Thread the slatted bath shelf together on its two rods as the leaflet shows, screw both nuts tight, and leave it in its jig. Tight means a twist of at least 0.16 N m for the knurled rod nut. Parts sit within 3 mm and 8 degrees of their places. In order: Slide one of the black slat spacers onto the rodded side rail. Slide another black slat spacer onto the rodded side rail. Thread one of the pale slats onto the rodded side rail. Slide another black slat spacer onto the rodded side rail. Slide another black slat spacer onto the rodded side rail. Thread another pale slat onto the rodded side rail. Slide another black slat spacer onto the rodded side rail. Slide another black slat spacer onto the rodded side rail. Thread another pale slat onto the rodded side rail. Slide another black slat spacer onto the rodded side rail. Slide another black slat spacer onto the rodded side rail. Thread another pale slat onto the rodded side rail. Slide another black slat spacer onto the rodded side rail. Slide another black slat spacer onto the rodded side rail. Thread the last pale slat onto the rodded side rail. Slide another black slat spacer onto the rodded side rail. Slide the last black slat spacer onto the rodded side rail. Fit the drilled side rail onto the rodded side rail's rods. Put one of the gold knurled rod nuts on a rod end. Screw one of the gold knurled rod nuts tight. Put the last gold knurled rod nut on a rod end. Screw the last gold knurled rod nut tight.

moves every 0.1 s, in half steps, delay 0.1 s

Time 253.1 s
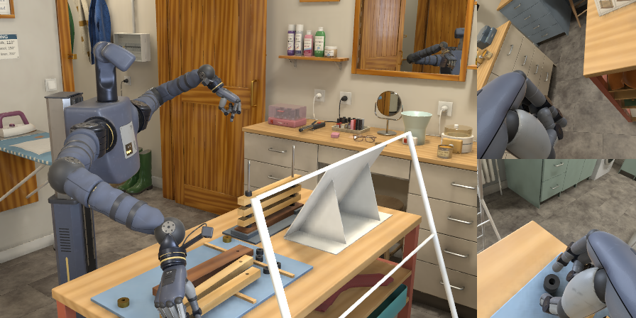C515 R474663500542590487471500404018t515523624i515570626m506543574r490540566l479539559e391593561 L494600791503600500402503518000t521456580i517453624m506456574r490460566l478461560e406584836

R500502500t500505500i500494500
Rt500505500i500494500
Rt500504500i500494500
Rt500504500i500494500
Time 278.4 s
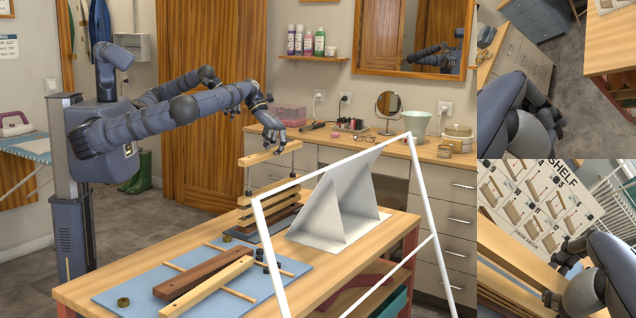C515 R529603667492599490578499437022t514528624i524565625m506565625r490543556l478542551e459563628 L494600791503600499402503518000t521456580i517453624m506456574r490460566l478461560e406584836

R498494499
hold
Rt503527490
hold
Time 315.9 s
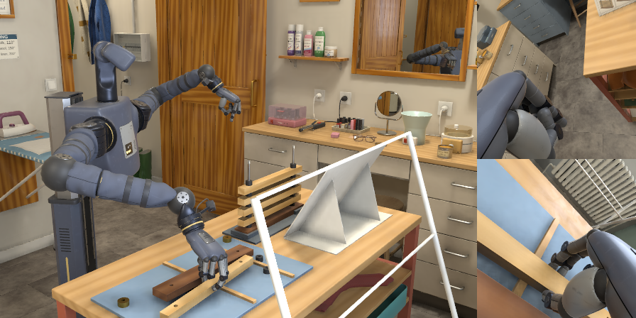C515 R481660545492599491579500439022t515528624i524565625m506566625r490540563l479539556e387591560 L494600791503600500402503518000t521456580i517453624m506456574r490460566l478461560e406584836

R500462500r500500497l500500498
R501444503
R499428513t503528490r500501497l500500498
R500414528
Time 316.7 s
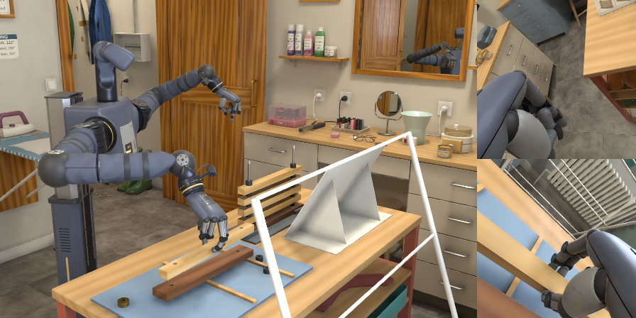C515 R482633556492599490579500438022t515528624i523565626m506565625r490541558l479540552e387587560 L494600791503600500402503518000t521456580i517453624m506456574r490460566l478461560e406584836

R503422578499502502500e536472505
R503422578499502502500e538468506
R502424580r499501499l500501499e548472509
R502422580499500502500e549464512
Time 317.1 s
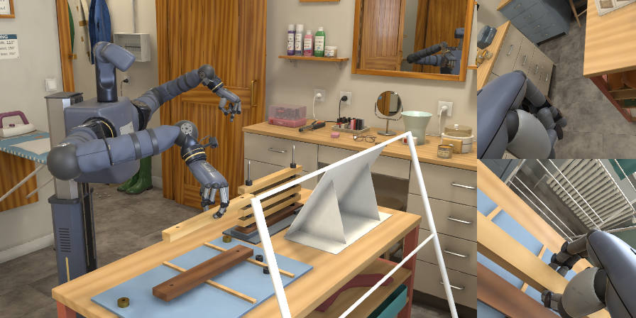C515 R482616573492599489578500438022t515528624i523565626m506565625r490542557l478541551e394581561 L494600791503600500402503518000t521456580i517453624m506456574r490460566l478461560e406584836

R506426582498502503500e555458516
R512430583
R523442588
R534454592
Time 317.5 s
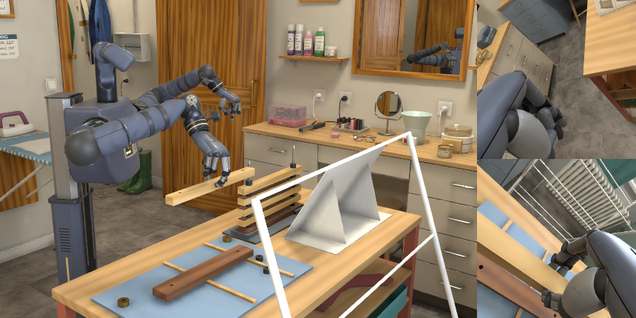C515 R484601590491599488578500437022t515528624i523565626m506565625r490542556l478542551e408573566 L494600791503600500402503518000t521456580i517453624m506456574r490460566l478461560e406584836

R545470593
R553484591
R558496592e579460560
R561500591e571454565
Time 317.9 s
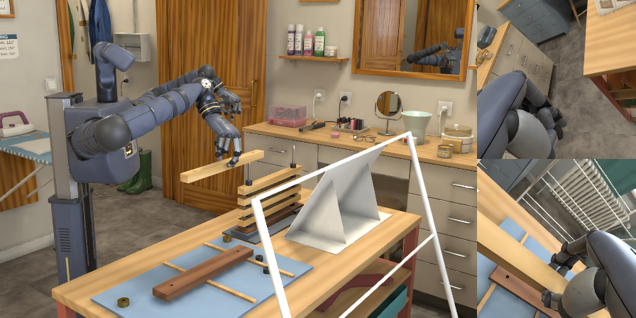C515 R493596609490599488578500437022t515528624i523565626m506565625r490542556l478542551e425565577 L494600791503600500402503518000t521456580i517453624m506456574r490460566l478461560e406584836

R562500589e571466569
R563500587e571478574
R563502587e568484579
R562502589
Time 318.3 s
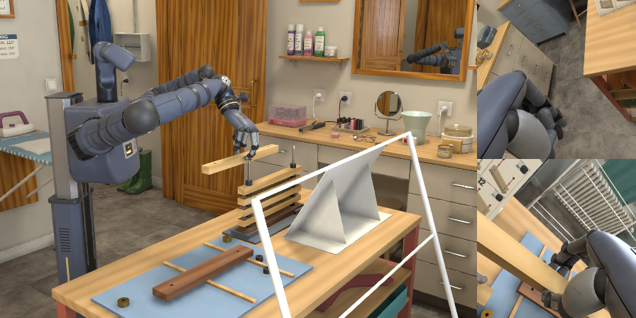C515 R507596628490599488577500437022t515528624i523565626m506565625r490542556l478542551e440559593 L494600791503600500402503518000t521456580i517453624m506456574r490460566l478461560e406584836

R562502589
R562502589
R561500586
R557500584
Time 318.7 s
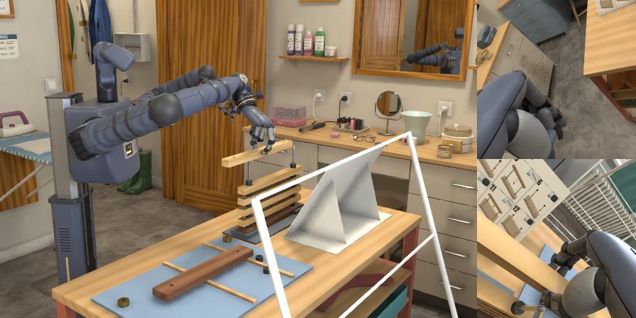C515 R520597648489599488577500437022t515528624i523565626m506565625r490542556l478542551e452559612 L494600791503600500402503518000t521456580i517453624m506456574r490460566l478461560e406584836

R551500576e532500593
R544500563
R535500548
R525500533
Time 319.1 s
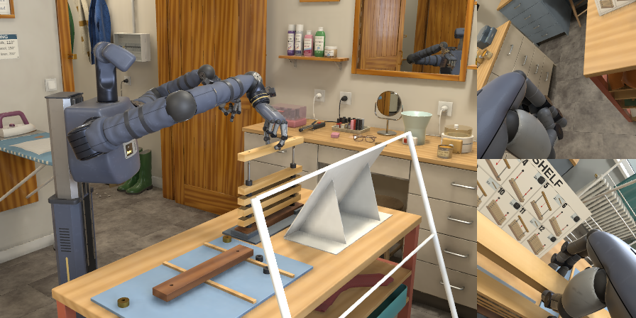C515 R531597663490599488577500437022t515528624i523565626m506565625r490542556l478542551e458560630 L494600791503600500402503518000t521456580i517453624m506456574r490460566l478461560e406584836

R514500520
hold
hold
hold
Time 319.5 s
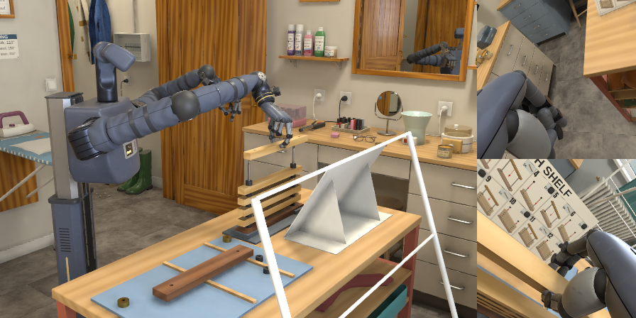C515 R533597667490599488578500437022t515528624i523565626m506565625r490542556l478542551e459561634 L494600791503600499402503518000t521456580i517453624m506456574r490460566l478461560e406584836

hold
R485502503
R474506505501502498500
R476508505
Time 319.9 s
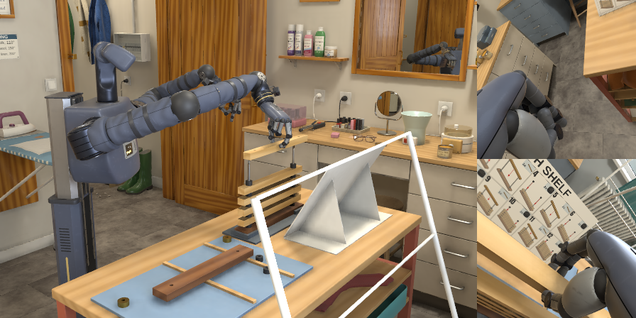C515 R531598667490599488577500437022t515528624i523565626m506565625r490542556l478542551e458561632 L494600791503600499402503518000t521456580i517453624m506456574r490460566l478461560e406584836

R488506500
R496506500502500501500
R499506502
R499506502
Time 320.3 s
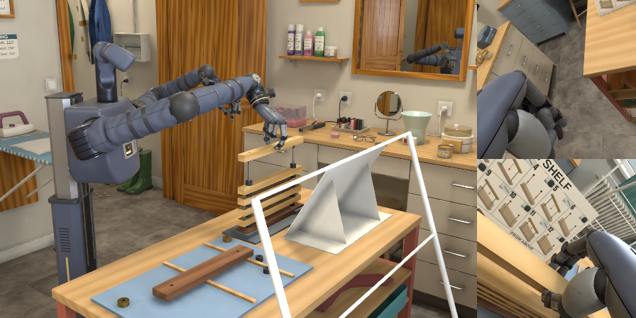C515 R529599667491599489577500436022t515528624i523565626m506565625r490542556l478542551e458561630 L494600791503600499402503518000t521456580i517453624m506456574r490460566l478461560e406584836

R500506500
R499508497
R498508499
hold
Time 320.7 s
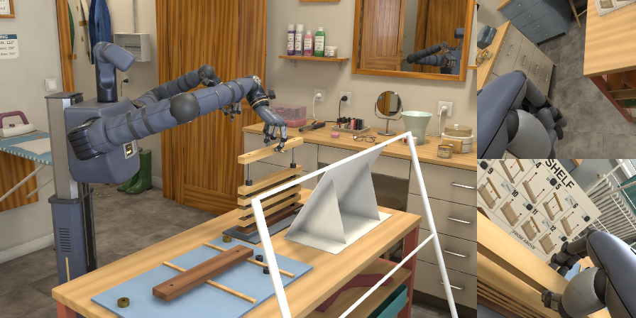C515 R529601667491599489577500436022t515528624i523565626m506565625r490542556l478542551e459562630 L494600791503600499402503518000t521456580i517453624m506456574r490460566l478461560e406584836

R500500500
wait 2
R500502500
R500506500
R500508500
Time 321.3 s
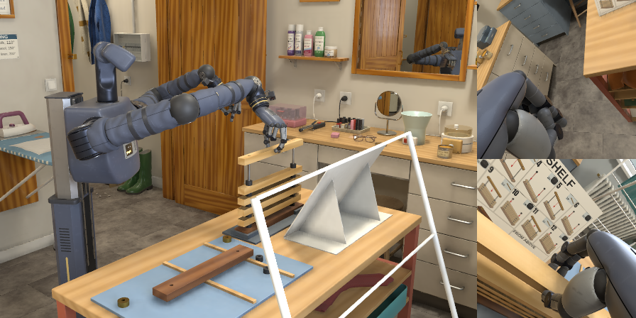C515 R529602667491599489577500436022t515528624i523565626m506565625r490542556l478542551e459563630 L494600791503600499402503518000t521456580i517453624m506456574r490460566l478461560e406584836

R498506499
R498506499
R500506500
R500508500
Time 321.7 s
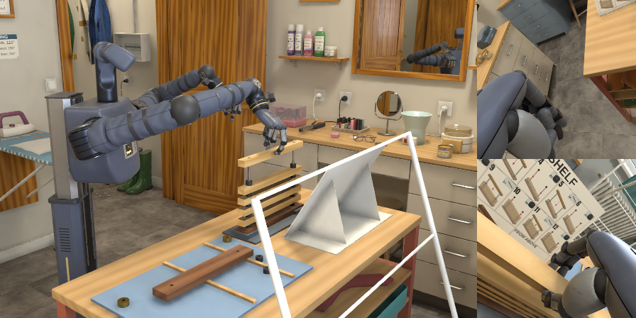C515 R529604667491599489577500436022t515528624i523565626m506565625r490542556l478542551e459563629 L494600791503600499402503518000t521456580i517453624m506456574r490460566l478461560e406584836

R500508500
hold
hold
hold
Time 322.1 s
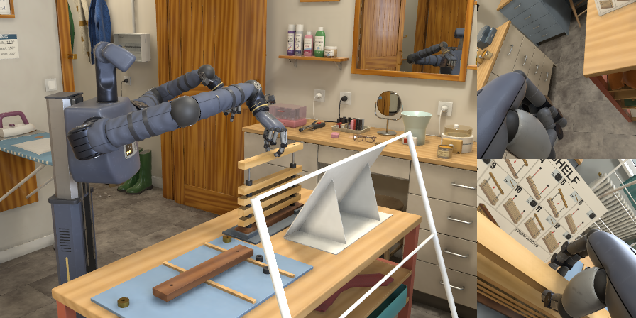C515 R529605667491599489577500436022t515528624i523565626m506565625r490542556l478542551e459564629 L494600791503600499402503518000t521456580i517453624m506456574r490460566l478461560e406584836

R498506499
R498514499e499500497
R498520499
R500522500
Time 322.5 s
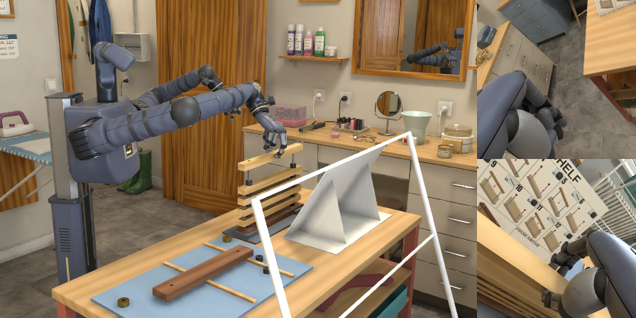C515 R529607667491599489577500436022t515528624i523565626m506565625r490542556l478542551e459564629 L494600791503600500402503518000t521456580i517453624m506456574r490460566l478461560e406584836

R500520500
R500516500
hold
hold
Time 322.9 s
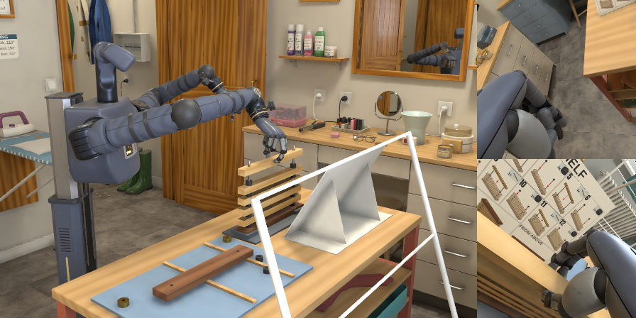C515 R529611667491599489577500436022t515528624i523565626m506565625r490542556l478542551e460566628 L494600791503600499402503518000t521456580i517453624m506456574r490460566l478461560e406584836

hold
R497506501
R499514502
R500520500
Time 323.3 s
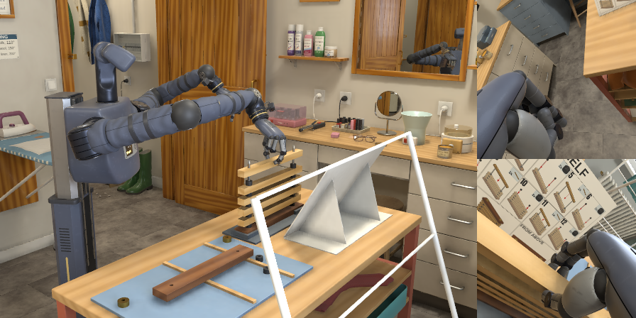C515 R529613668491599489577500436022t515528624i523565626m506565625r490542556l478542551e460567628 L494600791503600499402503518000t521456580i517453624m506456574r490460566l478461560e406584836

R500522500
R498520499
R498516499t502521493i499488496m499490496
R501508498t501507498i500496499m500497499
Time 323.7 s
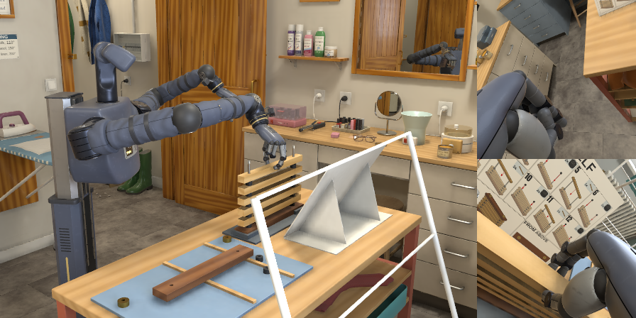C515 R529617668491599489577500436022t515528624i524565626m506565625r490542556l478542551e460569627 L494600791503600499402503518000t521456580i517453624m506456574r490460566l478461560e406584836

Rt500499500i500501500m500501500
Rt500498500i499503500m500502500
Rt500498500i499504500m500503500
Rt500497500i500504500m500504500
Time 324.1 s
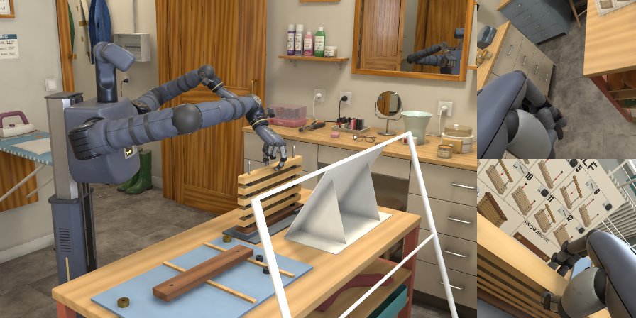C515 R529617667491599489577500436028t515525624i523568626m506567625r490542556l478542551e461569627 L494600791503600499402503518000t521456580i517453624m506456574r490460566l478461560e406584836

Rt500495500i500505500m500506500r500500503l501498504
Rt500496500m500504500r500499504l500499503
Rt500498500i500502500r500498507l501498506
Rr500500504l500499503
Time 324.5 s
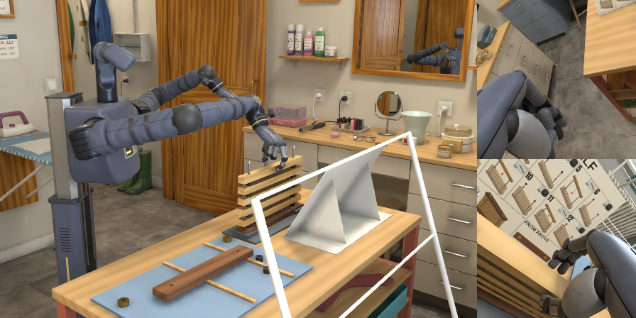C515 R529617667491599489577500436037t514521624i523572626m506573625r490541560l478540554e461569627 L494600791503600499402503518000t521456580i517453624m506456574r490460566l478461560e406584836

R498498499r500500504l500500502
R498482499r500500502l500500502
R500466500r500500502
R500456500r500500502
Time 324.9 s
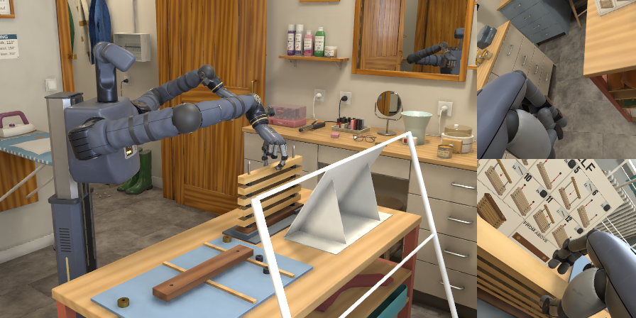C515 R529614667491599489577500436037t514521624i523572626m506573625r490541564l478539558e460568628 L494600791503600500402503518000t521456580i517453624m506456574r490460566l478461560e406584836

R499458502l501500502e493476505
R499474502r500499501e495482504
hold
hold
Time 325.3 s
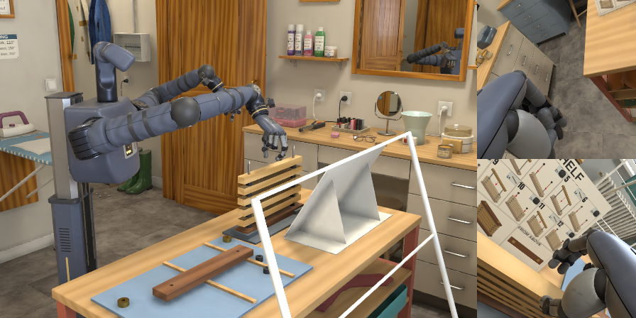C515 R529608668491599489577500436037t514521624i523572626m506573625r490540566l479539559e459565629 L494600791503600499402503518000t521456580i517453624m506456574r490460566l478461560e406584836

hold
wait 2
Rt501497501i500505501m500496498
Rt500487502i497516502m499483487
Rt500476500i496525500m499472467
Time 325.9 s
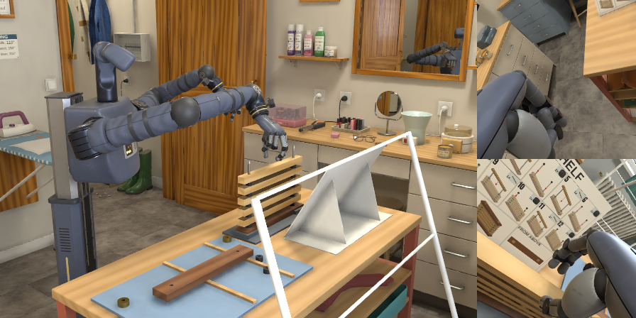C515 R529608668491599489577500436039t515519625i523575626m506570624r490540566l479539559e459565629 L494600791503600499402503518000t521456580i517453624m506456574r490460566l478461560e406584836

Rt500472498i495524498m500477458
Rt500479497i494518496m501489465
Rm501497485
Rm501499494
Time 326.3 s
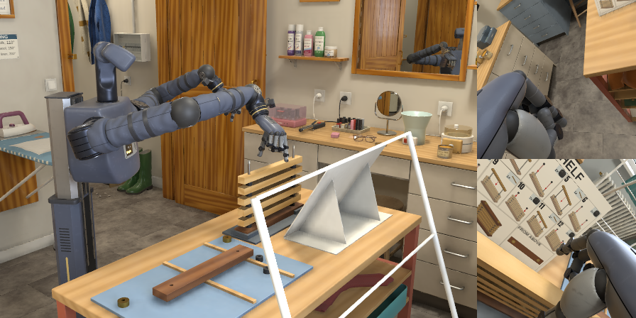C515 R529608668491599489577500436069t515490624i517604625m506544579r490540566l479539559e459565629 L494600791503600499402503518000t521456580i517453624m506456574r490460566l478461560e406584836

Rm500500497
R500496500t501503501i500496501
R499482497t501511501i500489501
R496466495i500488501
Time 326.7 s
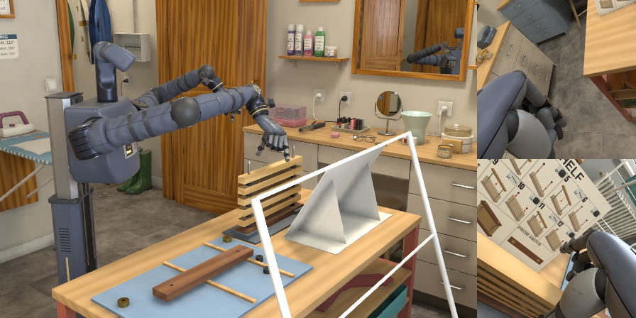C515 R529608667491599489577500436068t515489624i515603625m506543575r490540566l479539559e459564629 L494600791503600499402503518000t521456580i517453624m506456574r490460566l478461560e406584836

R485450482t500513500i500486500
R470444464502498497500t500511500i500487500
R448458438508498493500t500513500i500487500
R429478415513500489500t500514500i500487500e447488372
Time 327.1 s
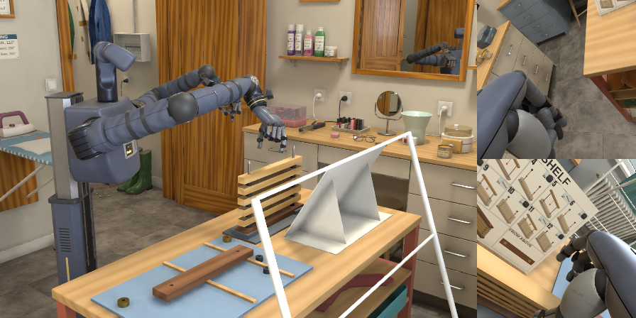C515 R525598663493599490578499437044t515505624i515585625m506543575r490540566l479539559e455560618 L494601792503600499402503518000t521456580i517453624m506456574r490460566l478461560e406584836

R421494401516500488500t500512500i500488500e433500361
R420500398515498490500t500510500i500495500e422512367
R429510396514498492500t500507500i500496500e416528375
R441522394514500492500t500501500i500496500m500500499e410536388
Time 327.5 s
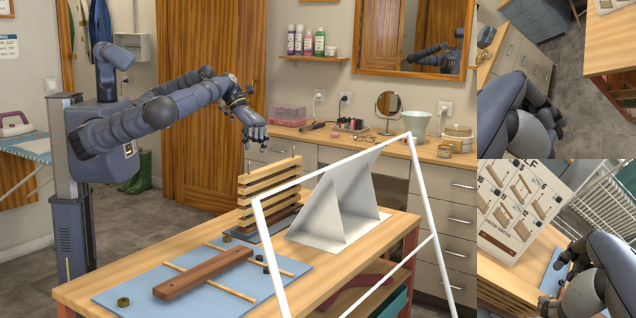C515 R509596642501600501578499438024t515520624i515573625m506543575r490540566l479539559e439562590 L494600791503600499402503518000t521456580i517453624m506456574r490460566l478461560e406584836

R470542392515500490500t500509498i501486498m500500497r500500498l500500498
R500560393516498488500t500502500i500498500m500501500r501500500l500499500
R518572397513498489500t501513498i501491498m500500499r500500499l500500499
R523576400513500489500t500497501i499506501m500500502r500500501l500500501
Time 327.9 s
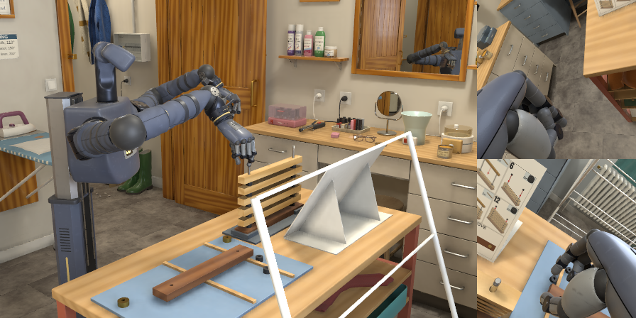C515 R505606620509599512579500438014t515525624i516566625m506544573r490540565l479539559e422574572 L493600791503600499402503518000t521456580i517453624m506456574r490460566l478461560e406584836

R524576403513500489500
R525574401513498489500t499493501r500500501e442542468
R526574400513498489500e447532476
R526574400513500489500 Le500498500
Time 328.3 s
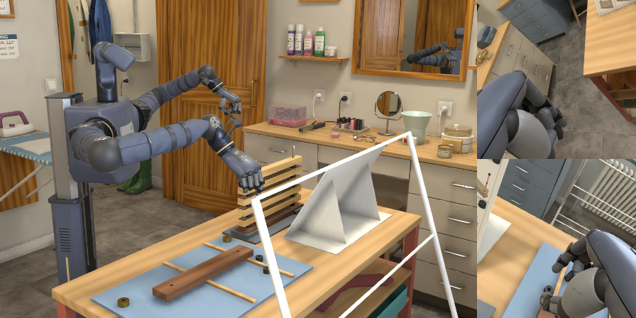C515 R511624597517596523579500439019t515523624i515570625m506543575r490540566l478539559e410583565 L494600791503600499402503518000t521456580i517453624m506456574r490460566l478461560e406585836

R525576401514500487500
R524576403514500487500
R521582413513500489500
R520584430511500490500
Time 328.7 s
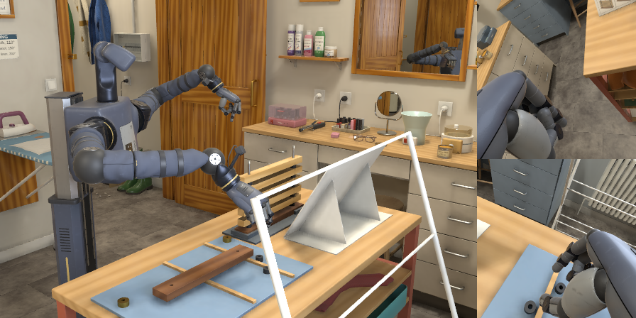C515 R516638579523592531580501439019t515523624i515570625m506543575r490540566l478539559e405590563 L494600791503600499402503518000t521456580i517453624m506456574r490460566l478461560e406584836

R515582455
R509572477
R504552493
R500536500
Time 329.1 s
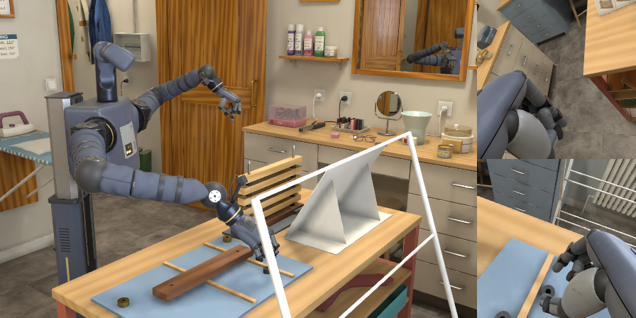C515 R518654571526590535580500440019t515523624i515570625m506543575r490540566l478539559e407595564 L494600791503600500402503518000t521456580i517453624m506456574r490460566l478461560e406584836

R501518503
hold
hold
R500500500
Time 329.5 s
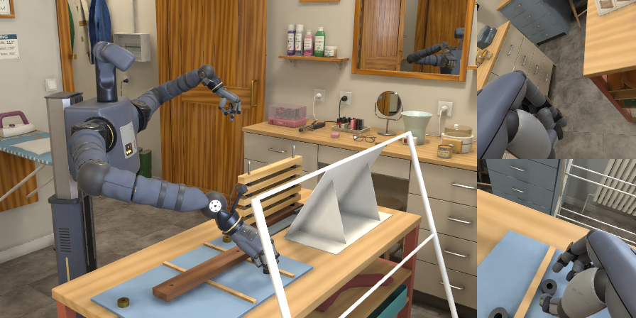C515 R518658571526590535580500439019t515523624i515570625m506543575r490540566l478539559e408596564 L494600791503600500402503518000t521456580i517453624m506456574r490460566l478461560e406584836

R500502500
R500512500
R502524501
R502526501
R500520500t500505500i500496500
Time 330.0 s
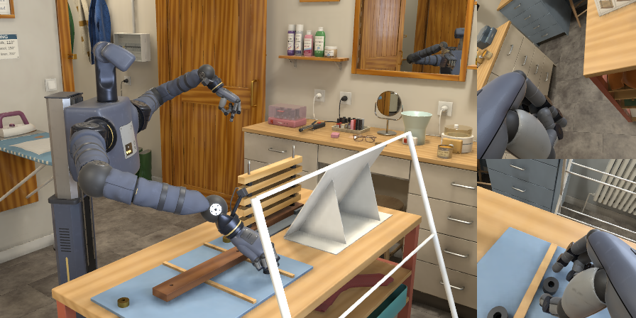C515 R519662571526590535580500439019t515523624i515570625m506543575r490540566l478539559e409597565 L494600791503600499402503518000t521456580i517453624m506456574r490460566l478461560e406584836

Rt500506500i500495500
hold
Rt500505500i500495500
R500500500t500504500i500495500
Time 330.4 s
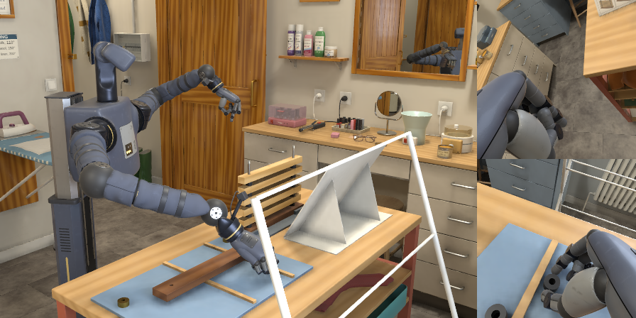C515 R519663571526590535580500439010t515529624i515565625m506543574r490540566l478539559e409597565 L494600791503600499402503518000t521456580i517453624m506456574r490460566l478461560e406584836

Rt500504500i500495500
Rt499500500i500499500
Rt500505498i501494498m500500499r500500499
Rt501511496i502489496m500500497r500500497l501500497
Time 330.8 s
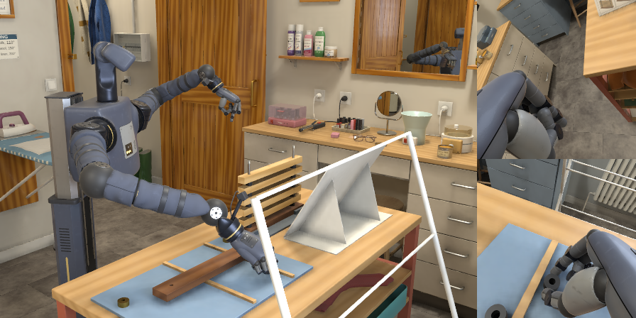C515 R519663571526590535580500439008t515530625i515563626m506543574r490540566l478539559e409597565 L494600791503600499402503518000t521456580i517453624m506456574r490460566l478461560e406584836

Rt502515495i502486495
R500498500m500500497r500500497
R500486500m500500497r500500497l501501498
R500468500i502488496m500500497l501501498
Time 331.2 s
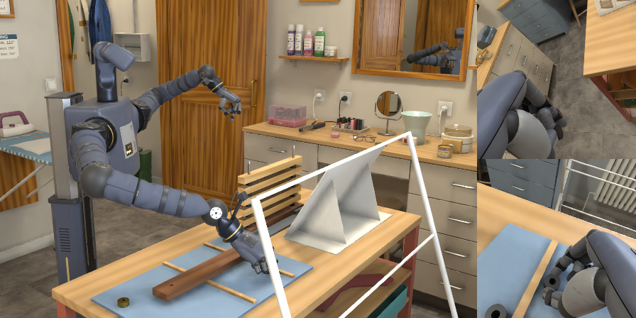C515 R519662571526590535580500439006t515531624i515561625m506544571r490540562l479539556e409597565 L494600791503600500402503518000t521456580i517453624m506456574r490460566l478461560e406584836

R498448503m500500497r500500497l500500498
R495430509m500500497r500500497l500500498
R488416528500494500500
R481410552500490500500m500500497r500501497l500501498
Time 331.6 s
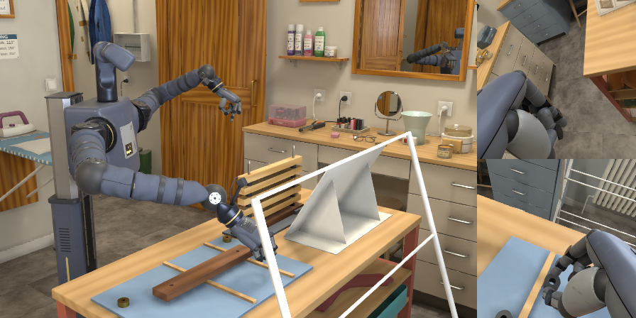C515 R518648574526590535580500441006t515531624i516562625m506544567r490540559l479540554e405593563 L494600791503600500402503518000t521456580i517453624m506456574r490460566l478461560e406584836

R474412573500486500500e477472491
R469416586500484500500m500500497l500501498e479474497
R466418589502482501500e488478497
R467420592502482501500m500501498r499501499l500501499e494482499
